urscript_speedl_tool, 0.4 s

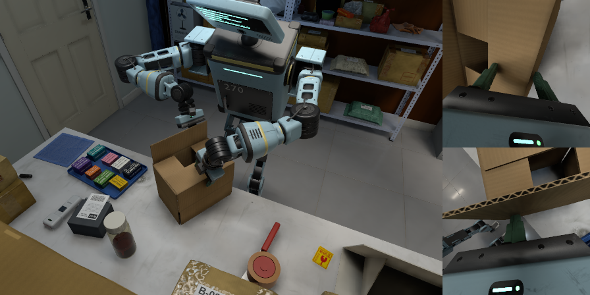R -85 782 911, 28 87 -41, -81 -1 -59, 0. L -48 781 718, -25 90 36, 53 44 -73, 75. Base. Camera 1729, 2 67 74, 100 -2 0

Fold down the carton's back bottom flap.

speedl(in_tool([-0.001, -0.033, -0.001, -0.12, -0.01, 0.22]), a=5) # right
rq_move(254) # right
speedl(in_tool([-0.009, -0.020, 0.010, 0.00, 0.10, 0.19]), a=5) # left
rq_move(81) # left
set_base([0.000, 0.000, 0.000])
